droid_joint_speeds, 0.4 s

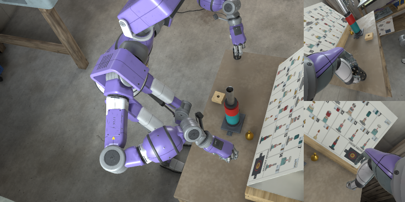R joints 57 73 -39 124 47 -66 49, 472 -292 185, 0 0 -100, 100 0 0, 43, tips 15 7 124, 15 86 125, 7 44 75, -10 40 66. L joints 6 60 6 113 86 -60 -52, 361 305 73, 1 -1 -100, -50 87 -2, 31, tips 15 -21 124, 25 -66 125, 7 -68 125, -10 -41 59. Torso joints 432. Base. Camera 709 -817 1527, -38 42 -82, 91 35 -23

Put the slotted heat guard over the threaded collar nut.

[0.00, 0.00, 0.00, 0.00, 0.00, 0.00, 0.00, 0.55, 0.000, 0.000, 0.000, 0.000, 0.000, 0.000, 0.000, 0.000, 0.000, 0.000, 0.000, 0.000, 0.57, 0.11, -0.31, 0.53, -0.22, -0.18, 0.89, 0.83, 0.000, 0.000, 0.000, 0.000, 0.000, 0.000, 0.000, 0.000, 0.000, 0.000, -0.002, -0.004, 0.000, 0.000, 0.000, 0.000]
